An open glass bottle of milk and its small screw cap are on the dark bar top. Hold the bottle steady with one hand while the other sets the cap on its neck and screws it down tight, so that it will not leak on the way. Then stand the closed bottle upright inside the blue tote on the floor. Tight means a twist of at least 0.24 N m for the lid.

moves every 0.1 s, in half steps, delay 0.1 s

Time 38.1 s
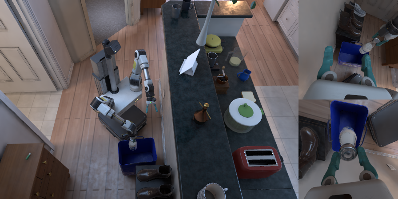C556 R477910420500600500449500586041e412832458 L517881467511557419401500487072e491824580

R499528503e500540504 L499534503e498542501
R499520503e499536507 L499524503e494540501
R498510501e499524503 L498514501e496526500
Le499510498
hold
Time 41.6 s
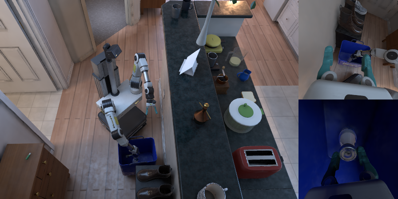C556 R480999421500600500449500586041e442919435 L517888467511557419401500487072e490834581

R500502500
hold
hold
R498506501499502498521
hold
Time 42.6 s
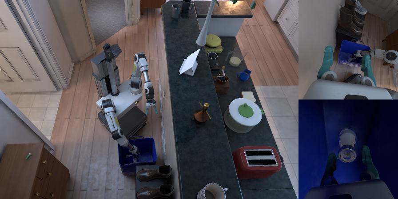C556 R480999420500600500450500587062e442920436 L517888467511557419401500487072e490834581

R500492500
R500482500
R498466501
R498452501
R500434500
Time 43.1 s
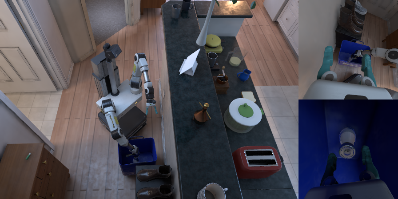C556 R480999421500600500450500587062e442917435 L517888467511557419401500487072e490834581

R500418500
R500404500
R498396501
R498394501
R501392502
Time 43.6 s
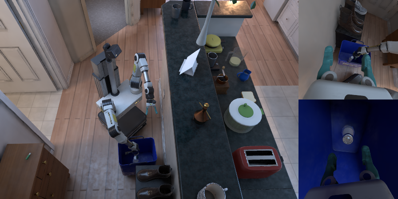C556 R480999420501600499450501587062e439896431 L517888467510557419401500487072e490834581

R499392503
R498392501
R500392500
R500394500
R498400501
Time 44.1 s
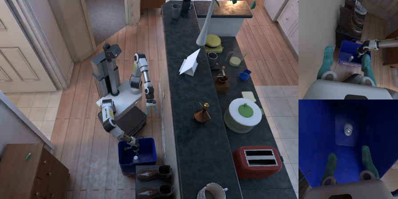C556 R480983420500600499450501587062e431873434 L517888467510557419401500487072e491834581

R499412503
R501432502
R500456500
R500476500
hold
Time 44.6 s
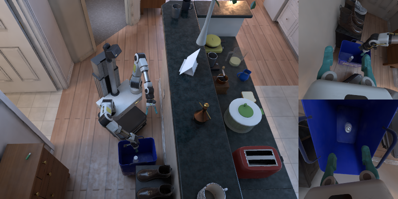C556 R480966420500600500450500587062e425861439 L517888467510557419401500487072e490834581

hold
hold
hold
R500498500
R501498497
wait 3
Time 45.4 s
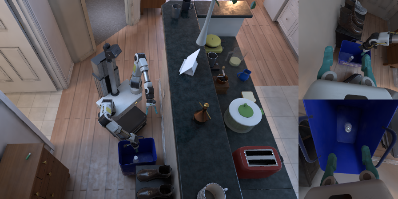C556 R480965420500600500450500587062e425861439 L517888467511557419401500487072e490834581

hold
hold
hold
hold
hold
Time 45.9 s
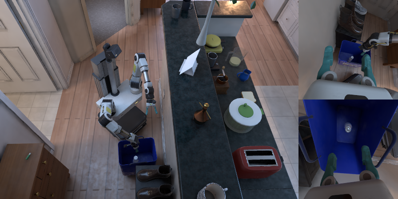C556 R480965420500600500450500587062e425861439 L517888467511557419401500487072e490834581

hold
hold
hold
hold
hold
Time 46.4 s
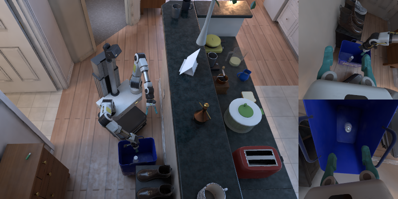C556 R480965420500600500450500587062e425861439 L517888467511557419401500487072e490834581

done
